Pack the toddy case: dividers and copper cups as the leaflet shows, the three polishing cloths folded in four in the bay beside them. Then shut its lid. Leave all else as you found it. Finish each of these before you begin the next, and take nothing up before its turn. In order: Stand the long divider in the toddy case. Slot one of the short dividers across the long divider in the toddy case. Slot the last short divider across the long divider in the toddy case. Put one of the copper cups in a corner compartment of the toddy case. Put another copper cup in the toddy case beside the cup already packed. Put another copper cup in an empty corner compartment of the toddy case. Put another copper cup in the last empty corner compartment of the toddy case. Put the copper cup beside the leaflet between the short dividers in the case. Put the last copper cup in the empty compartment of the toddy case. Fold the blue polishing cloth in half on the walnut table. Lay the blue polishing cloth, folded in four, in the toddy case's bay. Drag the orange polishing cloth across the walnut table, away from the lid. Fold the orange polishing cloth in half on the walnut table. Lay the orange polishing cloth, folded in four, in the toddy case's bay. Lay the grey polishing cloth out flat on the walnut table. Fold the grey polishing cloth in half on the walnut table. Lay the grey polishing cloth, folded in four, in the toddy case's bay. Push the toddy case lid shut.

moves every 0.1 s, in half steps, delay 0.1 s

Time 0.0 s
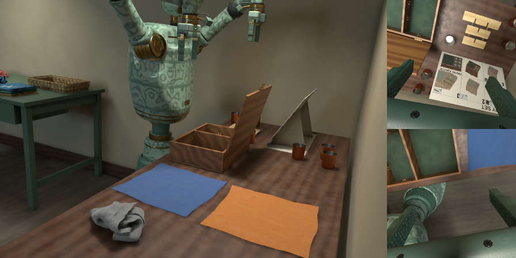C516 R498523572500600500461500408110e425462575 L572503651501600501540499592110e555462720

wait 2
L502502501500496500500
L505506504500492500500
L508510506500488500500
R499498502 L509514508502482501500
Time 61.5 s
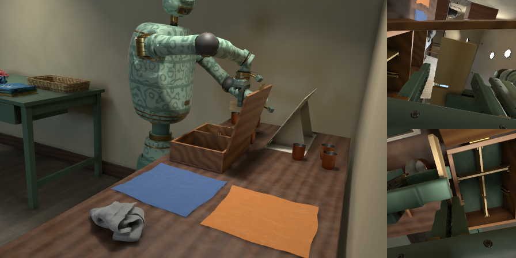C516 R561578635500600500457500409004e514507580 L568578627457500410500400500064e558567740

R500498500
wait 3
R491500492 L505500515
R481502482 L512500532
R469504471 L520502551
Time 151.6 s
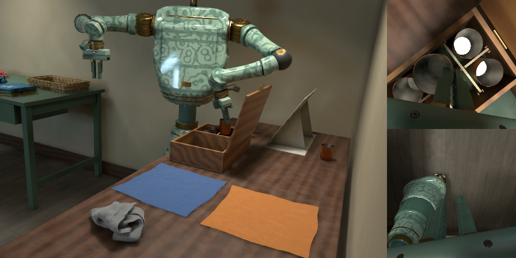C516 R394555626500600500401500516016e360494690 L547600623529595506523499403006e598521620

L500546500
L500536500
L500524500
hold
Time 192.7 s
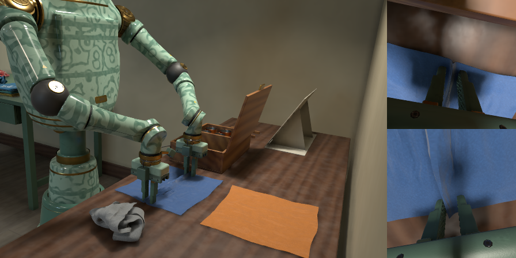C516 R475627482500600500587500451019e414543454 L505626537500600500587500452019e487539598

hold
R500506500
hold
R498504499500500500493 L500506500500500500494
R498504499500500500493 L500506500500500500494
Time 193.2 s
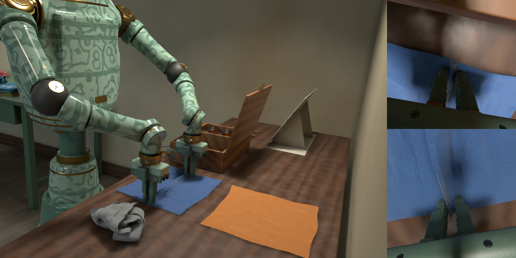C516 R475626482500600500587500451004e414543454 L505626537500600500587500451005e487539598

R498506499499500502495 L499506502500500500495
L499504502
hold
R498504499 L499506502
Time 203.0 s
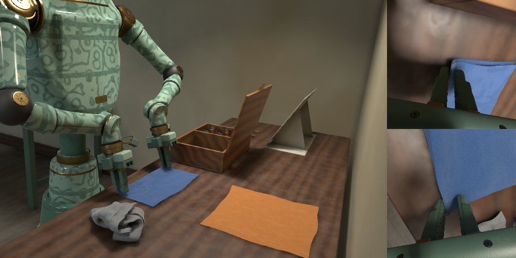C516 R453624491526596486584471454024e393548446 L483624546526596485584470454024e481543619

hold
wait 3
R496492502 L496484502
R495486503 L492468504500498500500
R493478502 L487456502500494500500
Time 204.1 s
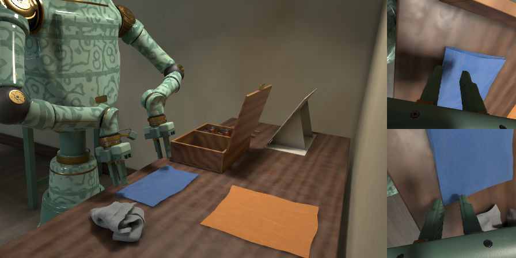C516 R451616491526596487584471453026e392546444 L480613544525596488590473466027e482542619

R506472484510498501508 L494482476499464507504
R510474479512498502500 L495482478499464507500
R512474476513498503506 L494482479498466509500
R514476475514498502500 L494482479496466507500
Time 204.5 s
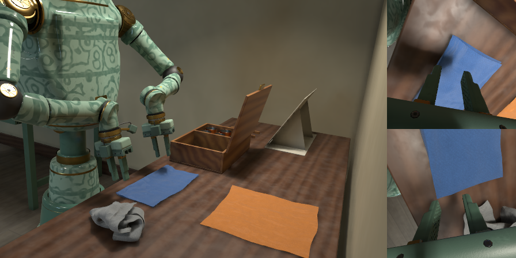C516 R453611487525597495585476453040e391541438 L479610540522597493597478490031e481545614

R515476476514498502504 L494480479498466506504
R512476476514496502500 L493480478499466507500
R514474475514496502505 L495482478499466507500
R514474475514498502500 L495482478498464509500
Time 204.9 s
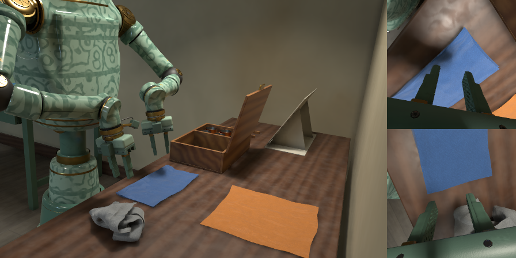C516 R456606482524597505586481453049e389536433 L478606535518598497597482515035e480546608

R514474475514498502506 L493482478496464507504
R512476476513498503500 L494482479498466506500
R512474476514498502504 L493482478499466507500
R514474475513498500500 L493480478498466509500
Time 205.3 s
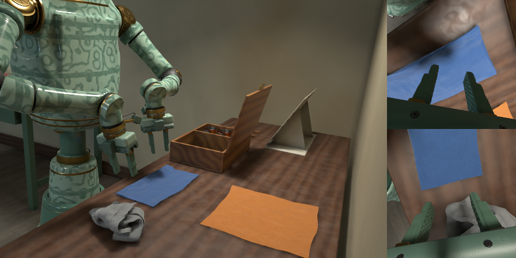C516 R459601477522596515587487452059e387531429 L477602531514599499591487540039e480546602

R514476475513496500505 L493480478498466509504
R514474475514496502500 L494480479499466507500
R512474476513498503506 L495480478498466506500
R514474478514498502500 L494482476498464506500
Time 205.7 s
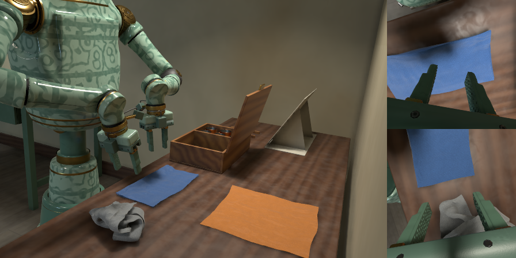C516 R461596471521595525588493453070e386527427 L476598526509600501579493561043e481546597

R512476476514498502504 L493482478498464509505
R512474473514498502500 L493482478498466509500
R514474475512498502504 L494482476499468507500
R513478479512496502500 L494482479498470506500
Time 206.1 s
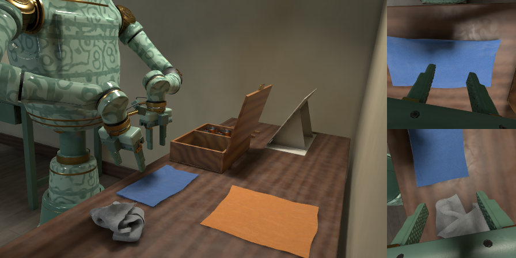C516 R464591466519592534589498454078e386524425 L474595521503600501561497579048e481544592

R510480482510498501500 L496484483498474506500
R506484487507498501500 L496490489499480504500
R504490493504500501500 L498494493500488503500
R503494497503500500500 L497496497499494502500
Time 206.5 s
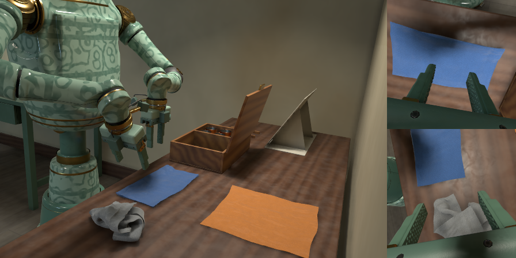C516 R466588463518590539590502456078e386523425 L474593518500600501549499587048e482543590

R501498498 L498498499
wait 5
R499500502
hold
hold
hold
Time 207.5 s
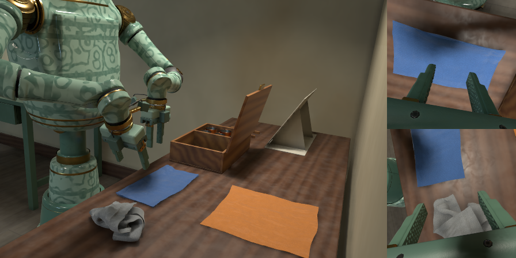C516 R466588463518590540590502456078e386523425 L474592518500600500548500588048e482543590

R499498502 L505514497
L513532490
L524554484
L531568479500498500500
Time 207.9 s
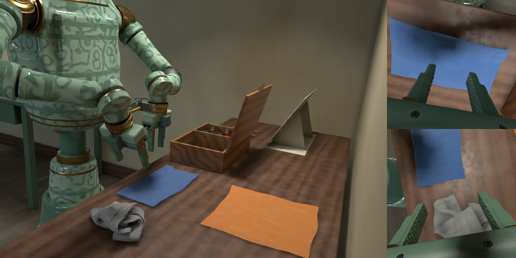C516 R466588463518590540590502456078e386523425 L476599516499600500548500588048e479545588

L532576478498498499500
L530578481498498499500
L520580486
L512580492
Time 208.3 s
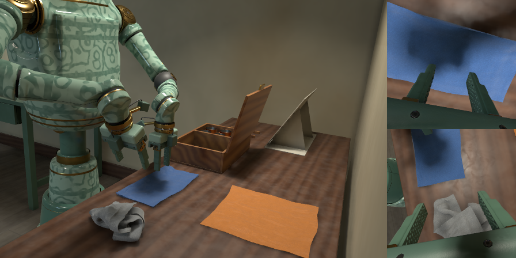C516 R466588463518590540590502456078e386523425 L482615512499600501547500588048e474548583

L505564497
L503544500
L500520500
L500506500
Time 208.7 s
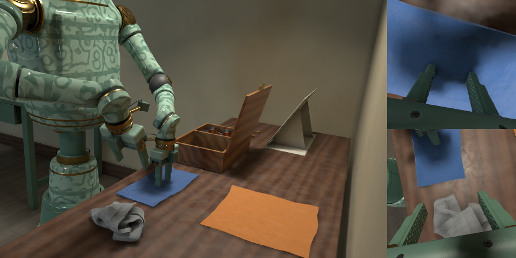C516 R466588463518590540590502456078e386523425 L482625512499600501547500588048e471550580

hold
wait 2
L499502502
L499504502
L500506500
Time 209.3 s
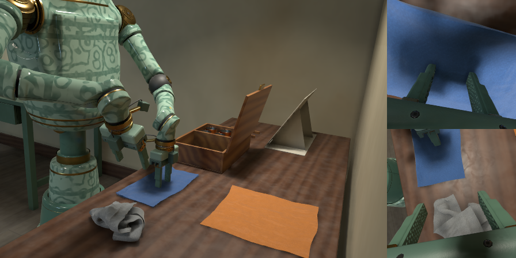C516 R466588463518590540590502456078e386523425 L482626512500600500547500588048e471550580

L500506500
L500506500
hold
hold
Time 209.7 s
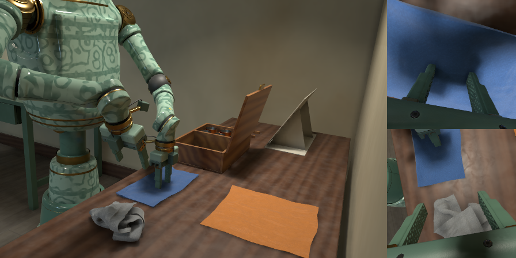C516 R466588463518590540590502456078e386523425 L482626511500600501547500588048e470550579

hold
hold
L499506502498500499495
L499504502
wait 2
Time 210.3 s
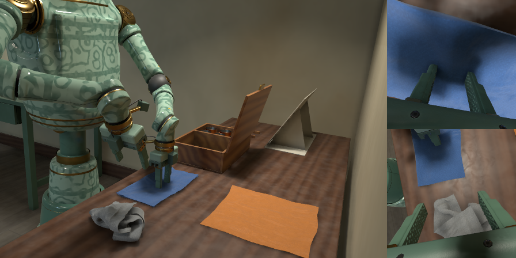C516 R466588463518590540590502456078e386523425 L482626512501600500547499588044e470550580

L499504502499500502493
hold
L500506500500500500494
hold
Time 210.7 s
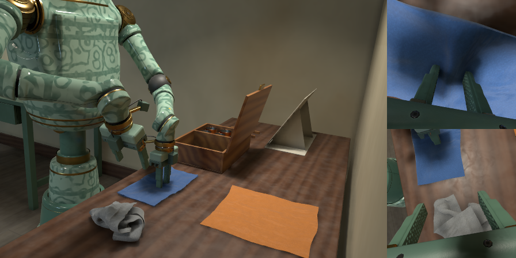C516 R466588463518590540590502456078e386523425 L482626512500600500547500588031e470550580

L499504502500500500493
hold
L499504502499500502494
hold
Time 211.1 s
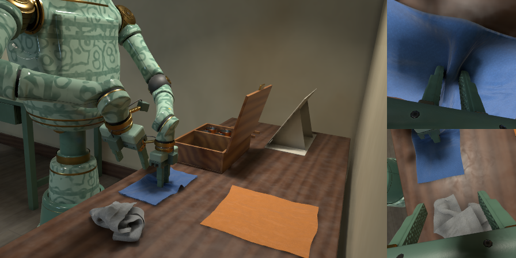C516 R466588463518590540590502456078e386523425 L482626511501600500547499588024e470550580

L499506502500500500494
hold
L499504502500500500493
L499504502499500502493
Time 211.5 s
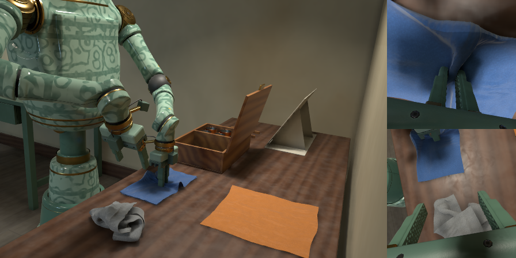C516 R466588463518590540590502456078e386523425 L482626511501600500547500588009e470550580

L499506502500500503495
L499504502502500501495
hold
hold
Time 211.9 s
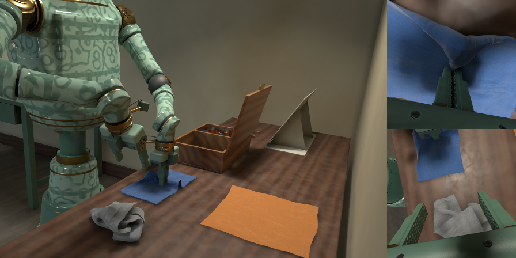C516 R466588463518590540590502456078e386523425 L482626511500600500547500588003e470550579

hold
L499506502500500500490
hold
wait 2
L500494500
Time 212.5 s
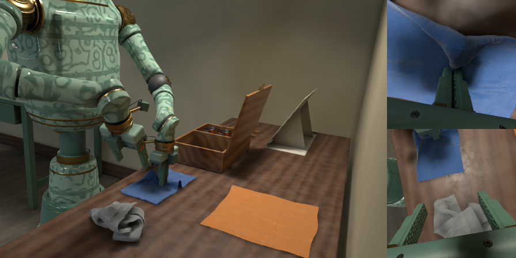C516 R466588463518590540590502456078e386523425 L482626511500600500547500588003e470550579

L499486502
L500474503
L499466502
L500456500
